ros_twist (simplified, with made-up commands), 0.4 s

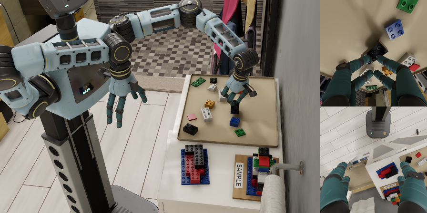R 338 -84 285, 0 0 -100, 0 100 0, 112, tips 19 -66 131, 19 66 131, -19 66 131, -19 -66 131. L 490 356 66, -24 10 -97, -39 -92 0, 14, tips 19 15 131, 19 -15 131, -19 -8 128, -19 8 129. Base. Camera 984 -759 1062, -47 61 -64, 83 55 -8

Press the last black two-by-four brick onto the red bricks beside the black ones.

right_twist: {linear: {x: -0.001, y: 0.000, z: 0.000}, angular: {x: 0.00, y: 0.00, z: 0.00}}
right_gripper: {position: 0.112}
right_thumb: {thumb_x: 0.000, thumb_y: 0.000, thumb_z: 0.000}
right_index: {index_x: 0.000, index_y: 0.000, index_z: 0.000}
right_middle: {middle_x: 0.000, middle_y: 0.000, middle_z: 0.000}
right_ring: {ring_x: 0.000, ring_y: 0.000, ring_z: 0.000}
left_twist: {linear: {x: -0.008, y: -0.147, z: 0.081}, angular: {x: -0.01, y: -0.01, z: 0.07}}
left_gripper: {position: 0.000}
left_thumb: {thumb_x: 0.000, thumb_y: 0.005, thumb_z: 0.001}
left_index: {index_x: 0.000, index_y: -0.005, index_z: 0.003}
left_middle: {middle_x: 0.000, middle_y: -0.006, middle_z: 0.002}
left_ring: {ring_x: 0.000, ring_y: 0.005, ring_z: 0.003}
cmd_vel: {linear: {x: 0.000, y: 0.000}, angular: {z: 0.000}}
